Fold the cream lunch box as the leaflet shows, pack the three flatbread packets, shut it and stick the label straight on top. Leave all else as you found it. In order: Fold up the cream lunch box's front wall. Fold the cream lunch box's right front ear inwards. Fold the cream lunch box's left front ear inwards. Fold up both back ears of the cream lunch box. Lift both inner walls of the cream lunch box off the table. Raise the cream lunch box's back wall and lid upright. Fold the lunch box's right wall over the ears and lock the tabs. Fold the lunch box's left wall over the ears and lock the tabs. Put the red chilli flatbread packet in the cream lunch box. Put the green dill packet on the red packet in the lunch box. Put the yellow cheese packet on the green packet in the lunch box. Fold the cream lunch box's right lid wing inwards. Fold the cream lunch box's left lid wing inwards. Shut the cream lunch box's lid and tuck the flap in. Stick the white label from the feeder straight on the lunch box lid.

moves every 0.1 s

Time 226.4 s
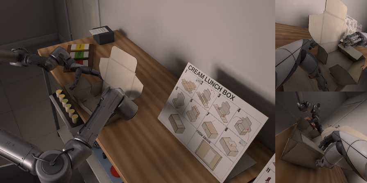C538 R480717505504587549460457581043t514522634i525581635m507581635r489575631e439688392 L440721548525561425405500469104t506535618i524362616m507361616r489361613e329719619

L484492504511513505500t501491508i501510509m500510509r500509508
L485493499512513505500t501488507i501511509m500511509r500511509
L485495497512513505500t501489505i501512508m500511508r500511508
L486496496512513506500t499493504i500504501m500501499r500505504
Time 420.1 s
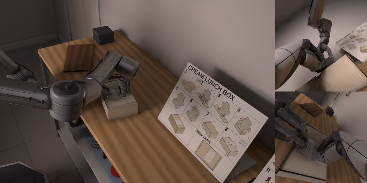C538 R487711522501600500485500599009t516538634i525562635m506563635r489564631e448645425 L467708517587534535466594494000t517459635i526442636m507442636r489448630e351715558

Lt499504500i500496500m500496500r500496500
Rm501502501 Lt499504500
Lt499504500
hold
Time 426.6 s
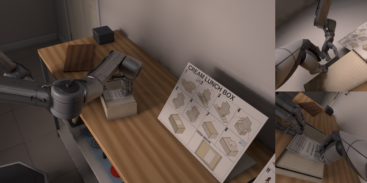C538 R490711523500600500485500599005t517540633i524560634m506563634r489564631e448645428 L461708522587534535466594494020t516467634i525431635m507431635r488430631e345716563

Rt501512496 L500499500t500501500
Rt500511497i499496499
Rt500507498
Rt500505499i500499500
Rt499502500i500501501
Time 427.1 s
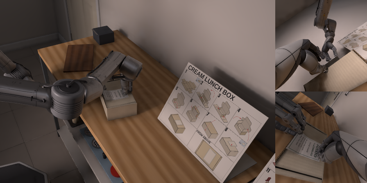C538 R489712523500600501485499599000t518546632i524557633m506561633r489564631e448646427 L461708522587534535466594494021t515468634i525431635m507431635r488430631e345716563

Rt499498501i501503501m500501501 L501499500
Rt499496501i501504501 L503499499
Rt499495501m500502501 L504499498
Ri501504501 L505498498
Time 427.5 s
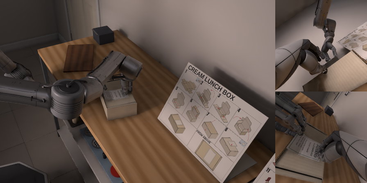C538 R489712523500600501485499599000t518546632i524558633m506560634r489564631e448646427 L462708521587534535466594494021t515468634i525431635m507431635r488430631e346716563

Rt499494502 L505498498
L505499497
Rt499496501 L505499497
Rt499497501i500503501 L505499497
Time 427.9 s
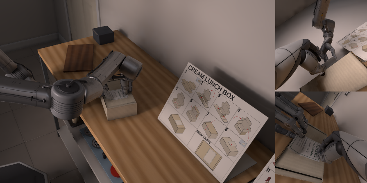C538 R489712523500600501485499599000t518545632i524558633m506560634r489564631e448646427 L465708520587534535466594494021t515468634i525431635m507431635r488430631e349715561

L504500497
Rt499498501i500502501m500501501
Rt499499501i500501501
Rt499499501 L499499501
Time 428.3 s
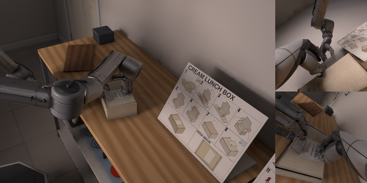C538 R489712523500600501485499599000t518545632i524559633m506560634r489564631e448646427 L466708519587534535466594494021t515468634i525431635m507431635r488430631e350715560

Rt499499501
Rt499497501i500503501m500502501 L500500499499500502500t500498500i500501500r500502500
Rt499495501 L502501497498500506500t501493498i500504499m500502499
L502502496496499509500t501497500i500503500m500503500r500503500
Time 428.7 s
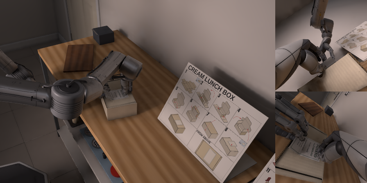C538 R489712523500600501485499599000t518546632i524559634m506560634r489564631e448646427 L466708519586538535462592493018t516466634i525432635m507431635r489431631e349715559

Ri501504501 L502503496496499510500t500496499i500502500m500501500
Rt499494502 L501502497497499508500t500491498i499504499m500502500
Rt499496501i501503501 Lt500501500i500500501m500501500r500501500
Rt499498501i500501501 L500500500t500497499i500503499
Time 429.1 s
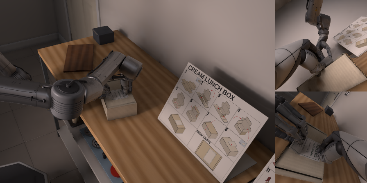C538 R489712523500600501485499599000t518545632i524559633m506561634r489564631e448646427 L467710518581548534453587489008t517459633i524436635m507434635r489433631e348717555

Rt499499501m500501501 L500500500t499506502i501498501
Rt499500501 Lt500501501i500502500m500502500r500503500
Rt499499501 Lt500500501i500503500m500504500r500505500
Rt499497501i500502501 Lt501497500i500505500m500504500r500505500
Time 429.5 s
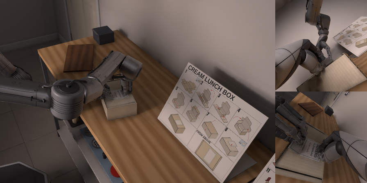C538 R489712523500600501485499599000t518545632i524559634m506561634r489564631e448646427 L467710517581548534453587489010t516462634i525437635m507436635r489436631e348717555

Rt499496501m500502501 Lt501496500i500505500m500504500r500505500
Rt499495501i501503501 Li500504500m500505500r500505500
Lt500497500i500505500r500505500
Lt500497500i500504500m500505500r500504500
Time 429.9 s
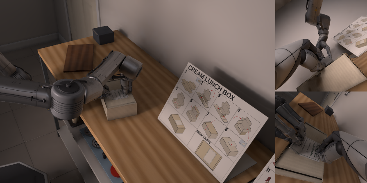C538 R489712523500600501485499599000t518545632i524559634m506561634r489564631e448646427 L467710517581548534453587489000t517459634i525442636m507441635r489442631e348717555

Rt499495501 Lt501497500m500504500
Rt499494502i500504501 Lt501496500i500501499
Lt500496498i499504498m500500499r500503500
Rt499496501 Lt501488495i498508497m499502498r500504500
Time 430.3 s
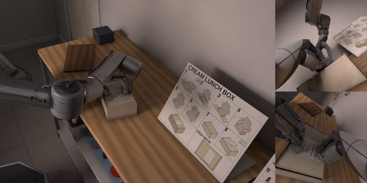C538 R489712523500600501485499599000t518544632i524559634m506561634r489564631e448646427 L467710517581548534453587489000t517458635i525444635m507444636r489445632e348717555

Rt499497501i501502501 Lt502480492i497513495m499505497
Lt502479491r500504498
Rt499499501i500501501m500501501 Lt502480492r500505498
Rt499499501 Lt502480492
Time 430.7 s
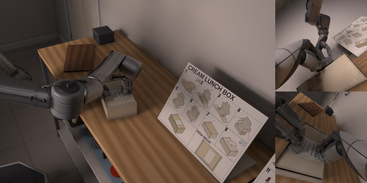C538 R489712523500600501485499599000t518544632i524559634m506561634r489564631e448646427 L467710517581548534453587489000t517457634i525445635m506445634r488446632e348717555

Lt502480492
Rt499497501i500502501m500502501 Lt502480492
Rt499496501 Lt502480492
Ri501503501 Lt501480492r501505498
Rt499495501 L499499501t501480492
Lt501480492
Lt501480492
Rt499495502 Lt501480492
Lt501480492
R498504498 Lt501480492r500505497
R493498495i500504501 Lt501480492
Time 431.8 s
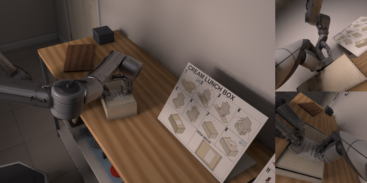C538 R489711523500600501485499599000t518544633i524559634m506561634r489564631e448645427 L467710517581548534453587489000t517457634i525445635m506445634r489447632e348717555

R488491490m500502501 Lt501480492
R489489481e500490477 Lt501480492m500503499
R492492474t500498500 Lt501480492r500503498
R495498472 Lt501480492
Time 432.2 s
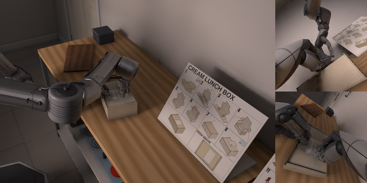C538 R486709516501600500485500599008t517539634i524563635m506563635r489564631e448642418 L467710518581548534453587489000t517456634i525445635m506445635r489448631e348717555

R497504476 Lt501481492
R498508485 Lt501481492m500504498r500502499
R498511493 Lt501481492
R498508499 Lt501481492
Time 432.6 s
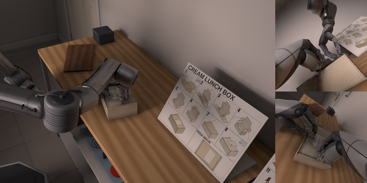C538 R485712509500600501485499599009t516538634i524563635m506563635r489564631e447644411 L467710518581548534453587489000t517456634i525445635m506445635r488448631e348717555

R498503500 Lt500481492
Ri501501501 Lt500481492
Rm501502501 Lt500481492
R498502499t500499500i501502501m501503501 Lt500481492
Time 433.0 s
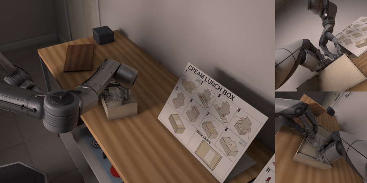C538 R485712509500600501485499599008t516538634i525562635m506562635r489564631e446644411 L467710518581548534453587489000t517456634i526445635m507445635r488448631e348717555

R499497498 Lt500481492
R499491496501500501500t500498500i501504500m500504501r500502500 Lt500481492
R500490495504500501500t500497500i500504500m500504501r500503500 Lt500481492
R500494494506500501500t500498500i500502500m500501500r500502500 Lt500481492
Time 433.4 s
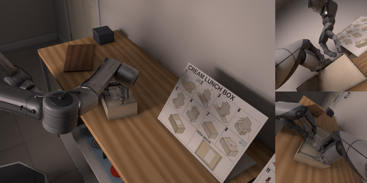C538 R486709507499600503485497599014t516536634i525566635m507567636r489566631e446643409 L467710518581548534453587489000t517456634i525445635m507445635r488448631e348717555

R500499494506500501500t499496500i499503500m500503500r500504500 Lt500481492
R499500495507500501500t500498500i500501500m500501499r500502500 Lt500481492
R499501494507500501500t499495500i500504500m500504500r500505500 Lt500481492
R500500494507500501500t500499500i500501500m500501500r500501500 Lt500481492
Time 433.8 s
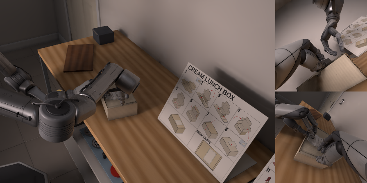C538 R486709505498599513485487598020t516533634i525569636m507569635r489570631e444647404 L467710518581548534453587489000t517456634i525445635m507445635r488448631e348717555

R500500494507500501500t499496500i500504500m500504500r500504500 Lt500481492m500503498
R499500495507500501500t500499500i500501500m500501500r500501500 Lt500481492
R499501494507500501500t499495500i500505500m500504500r500504500 Lt500481492
R500500494507500501500t500499500i500501500m500501500r500501500 Lt500481492
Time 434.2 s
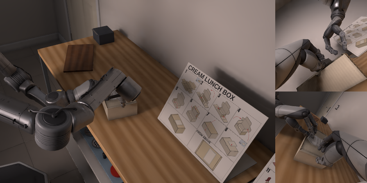C538 R486710503497597523485476596026t515530634i525572636m507572635r489573631e442651400 L467710518581548534453587489000t517456634i526445635m507444634r488448631e348717555

R500501494507500501500t499496500i500504500m500504500r500504500 Lt500481492
R500502495506500501500t500499500i500501500m500501500r500501500e496509497 Lt500481492
R499504496505500501500t499496500i500504500m500504500r500504500e496509498 Lt500481492
R499507497504500501500t499494500i500506500m500506500r500506500e496511500 Lt500481492
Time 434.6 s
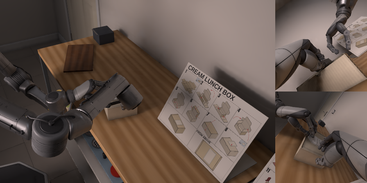C538 R487711501495595532486468593033t515527634i525575636m507575635r489576632e440655397 L467710518581548534453587489000t517456634i526445635m507444634r488448631e348717555

R499511499t499494500e497511503 Lt500481492
R499513500e498510505 Lt499481492
R498509501e500505505 Lt499481492
Lt499481492m499503499
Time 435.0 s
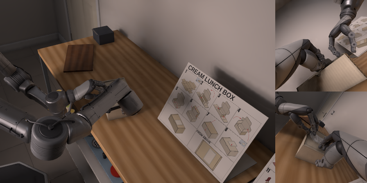C538 R487714500495594535486465593044t514521634i525581636m507581634r489581632e439658397 L467710518581548534453587489000t517456634i526445635m507444634r488448631e348717555

Lt499481492
Rm499500501 Lt499481492
L499498501500500501500t499481492
Rm499501502 L501496501499500503500t499481492
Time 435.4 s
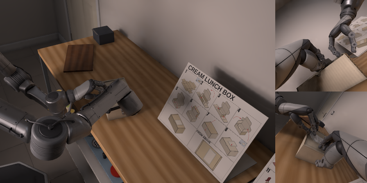C538 R487714500495594535486465592044t514521634i525581636m506581634r489581632e439658397 L467710518581548534452587489000t517456634i526445635m506444635r488448631e348717555

L503495502498500505500t499481492m500504498
L504494503498499505500t499481492
Rm500501502 L505493503498499505500t499481492i497512495
L505493503498499506500t499481492
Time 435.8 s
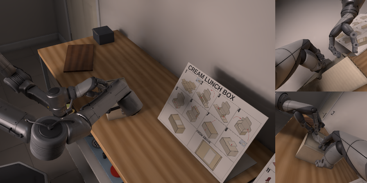C538 R487714500495594535486465592044t514521634i525581636m506581635r489581632e439658397 L469708518577555533446583486000t518456634i526445635m506444635r489449630e349717552

L504493503498500506500t499481492
Rm500501502 L504493502498500505500t499481492
L504493502498500505500t499481492
L504493502498499504500t499481492
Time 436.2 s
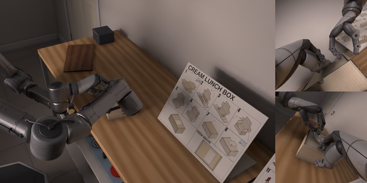C538 R487714500495593535486464592044t514521634i525581636m506581635r489581632e439658397 L471706519572562532439578484000t518456634i526446635m506444635r489450630e351716550

L504492503498499504500t499481492e509496497
L504492503498499504500t499481492e511495501
Rm500502502 L504493503498500505500t499481492e512494503
L504493502499500504500t499481492e513493504
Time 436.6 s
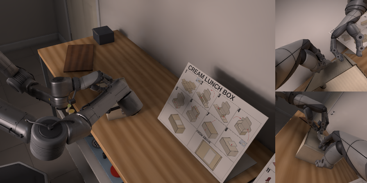C538 R487714500495593535486464592044t514521634i525581636m506581635r489581632e439658397 L473703520567568530435573481000t518456634i526446635m506444635r489450630e355714550

L503493502499499504500t499481492e513493504
Lt499481492e509495502
L500498501t499481492
Lt499481492
